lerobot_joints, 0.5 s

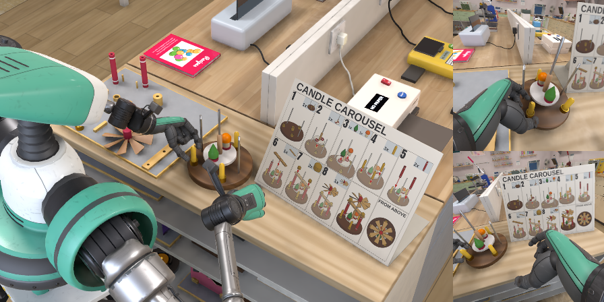R joints 17 64 -34 138 -153 52 -83, 423 -106 124, 18 65 -74, 97 -26 1, 51, tips 15 1 124, 15 92 126, 6 44 74, -10 40 66, -21 39 60. L joints 80 70 -105 124 19 -36 124, 476 145 67, 19 -61 -77, -95 -32 2, 26, tips 15 -19 124, 15 -75 125, 6 -44 72, -10 -41 63, -21 -39 57. Torso joints 305. Base. Camera -289 -935 1277, 47 57 -68, 77 -64 -1
{"right_j1.pos": 17.2, "right_j2.pos": 64.5, "right_j3.pos": -34.2, "right_j4.pos": 138.5, "right_j5.pos": -152.7, "right_j6.pos": 51.5, "right_j7.pos": -83.2, "right_grip.pos": 54, "right_thumb_x.pos": 15.4, "right_thumb_y.pos": 1.2, "right_thumb_z.pos": 124.3, "right_index_x.pos": 15.2, "right_index_y.pos": 91.7, "right_index_z.pos": 125.8, "right_middle_x.pos": 6.2, "right_middle_y.pos": 43.7, "right_middle_z.pos": 74.3, "right_ring_x.pos": -9.7, "right_ring_y.pos": 40.1, "right_ring_z.pos": 66.3, "right_little_x.pos": -21.4, "right_little_y.pos": 39.1, "right_little_z.pos": 59.8, "left_j1.pos": 80.5, "left_j2.pos": 69.9, "left_j3.pos": -105.0, "left_j4.pos": 124.0, "left_j5.pos": 19.3, "left_j6.pos": -36.3, "left_j7.pos": 124.0, "left_grip.pos": 27, "left_thumb_x.pos": 15.3, "left_thumb_y.pos": -18.7, "left_thumb_z.pos": 124.4, "left_index_x.pos": 15.1, "left_index_y.pos": -75.0, "left_index_z.pos": 125.2, "left_middle_x.pos": 6.4, "left_middle_y.pos": -43.7, "left_middle_z.pos": 72.4, "left_ring_x.pos": -10.3, "left_ring_y.pos": -40.7, "left_ring_z.pos": 62.7, "left_little_x.pos": -21.4, "left_little_y.pos": -39.3, "left_little_z.pos": 57.2, "t1.pos": 304.9, "forward.pos": 0.0, "left.pos": 0.0, "turn_left.pos": 0.0}

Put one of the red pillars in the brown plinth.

{"right_j1.pos": 17.2, "right_j2.pos": 64.4, "right_j3.pos": -34.3, "right_j4.pos": 138.4, "right_j5.pos": -152.6, "right_j6.pos": 51.5, "right_j7.pos": -83.3, "right_grip.pos": 53, "right_thumb_x.pos": 15.4, "right_thumb_y.pos": 1.3, "right_thumb_z.pos": 123.8, "right_index_x.pos": 15.3, "right_index_y.pos": 91.9, "right_index_z.pos": 125.8, "right_middle_x.pos": 6.2, "right_middle_y.pos": 44.0, "right_middle_z.pos": 74.7, "right_ring_x.pos": -9.8, "right_ring_y.pos": 39.4, "right_ring_z.pos": 65.9, "right_little_x.pos": -20.8, "right_little_y.pos": 39.1, "right_little_z.pos": 60.3, "left_j1.pos": 84.0, "left_j2.pos": 81.5, "left_j3.pos": -104.3, "left_j4.pos": 124.3, "left_j5.pos": 30.6, "left_j6.pos": -32.2, "left_j7.pos": 112.4, "left_grip.pos": 27, "left_thumb_x.pos": 15.3, "left_thumb_y.pos": -18.6, "left_thumb_z.pos": 124.4, "left_index_x.pos": 15.7, "left_index_y.pos": -74.8, "left_index_z.pos": 125.6, "left_middle_x.pos": 6.4, "left_middle_y.pos": -43.7, "left_middle_z.pos": 74.4, "left_ring_x.pos": -10.3, "left_ring_y.pos": -40.6, "left_ring_z.pos": 65.5, "left_little_x.pos": -20.6, "left_little_y.pos": -39.2, "left_little_z.pos": 60.0, "t1.pos": 304.9, "forward.pos": -0.2, "left.pos": -0.1, "turn_left.pos": 0.0}
